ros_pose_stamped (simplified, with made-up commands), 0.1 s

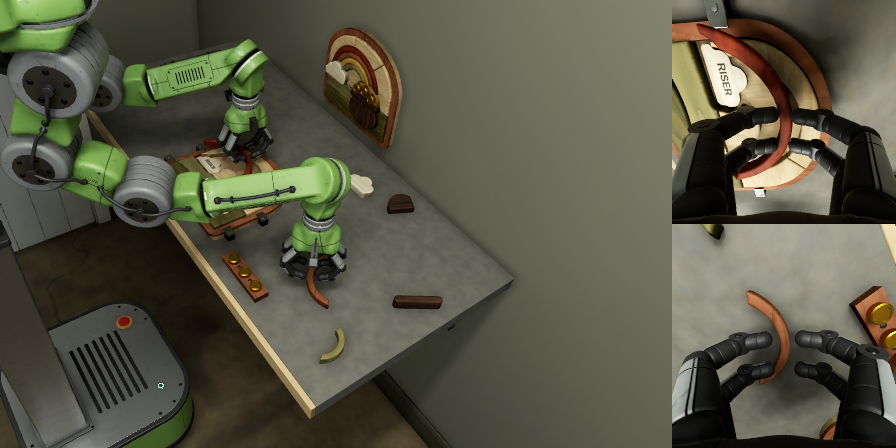R 408 -417 40, 0 0 -100, -78 62 0, 21, tips 18 -18 131, 18 19 131, -18 18 130, -18 -18 131. L 472 -45 49, -1 0 -100, 100 -8 -1, 10, tips 18 13 130, 18 -13 131, -18 -13 131, -18 13 131. Base. Camera -87 -1004 984, 47 51 -72, 80 -59 10
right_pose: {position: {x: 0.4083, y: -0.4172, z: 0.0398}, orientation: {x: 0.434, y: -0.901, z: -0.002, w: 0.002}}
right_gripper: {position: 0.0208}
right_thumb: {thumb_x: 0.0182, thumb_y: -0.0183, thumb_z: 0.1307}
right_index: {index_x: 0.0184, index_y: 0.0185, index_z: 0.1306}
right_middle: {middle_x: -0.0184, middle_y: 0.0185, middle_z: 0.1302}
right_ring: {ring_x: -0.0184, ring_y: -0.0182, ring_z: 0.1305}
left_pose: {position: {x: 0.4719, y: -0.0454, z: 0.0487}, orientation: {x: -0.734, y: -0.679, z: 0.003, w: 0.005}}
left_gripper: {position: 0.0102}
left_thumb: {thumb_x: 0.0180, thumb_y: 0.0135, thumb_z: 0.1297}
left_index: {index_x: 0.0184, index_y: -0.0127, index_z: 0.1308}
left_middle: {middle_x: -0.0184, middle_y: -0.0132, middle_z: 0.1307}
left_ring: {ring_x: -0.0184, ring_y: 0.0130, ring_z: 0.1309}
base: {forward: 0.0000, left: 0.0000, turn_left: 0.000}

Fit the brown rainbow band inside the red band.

right_pose: {position: {x: 0.4080, y: -0.4169, z: 0.0398}, orientation: {x: 0.434, y: -0.901, z: -0.002, w: 0.001}}
right_gripper: {position: 0.0209}
right_thumb: {thumb_x: 0.0182, thumb_y: -0.0182, thumb_z: 0.1308}
right_index: {index_x: 0.0184, index_y: 0.0187, index_z: 0.1306}
right_middle: {middle_x: -0.0184, middle_y: 0.0187, middle_z: 0.1304}
right_ring: {ring_x: -0.0184, ring_y: -0.0185, ring_z: 0.1306}
left_pose: {position: {x: 0.4813, y: -0.0605, z: 0.0389}, orientation: {x: -0.703, y: -0.711, z: 0.001, w: 0.002}}
left_gripper: {position: 0.0000}
left_thumb: {thumb_x: 0.0181, thumb_y: 0.0077, thumb_z: 0.1266}
left_index: {index_x: 0.0184, index_y: -0.0021, index_z: 0.1245}
left_middle: {middle_x: -0.0184, middle_y: -0.0024, middle_z: 0.1244}
left_ring: {ring_x: -0.0184, ring_y: 0.0020, ring_z: 0.1250}
